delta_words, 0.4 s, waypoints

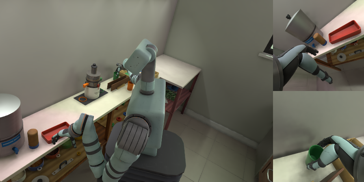R -34 817 1645, -37 93 -5, -12 0 99, 64, tips 13 1 105, 18 77 106, 3 78 105. L -207 758 673, 0 100 0, 99 0 -15, 81, tips 13 10 103, 18 -89 104, 3 -89 105. Base. Camera 883, 10 50 86, 98 -19 0

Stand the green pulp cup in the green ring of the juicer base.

R right 0 close 8t500504500i500497500m500495500 L right 0 B500500500
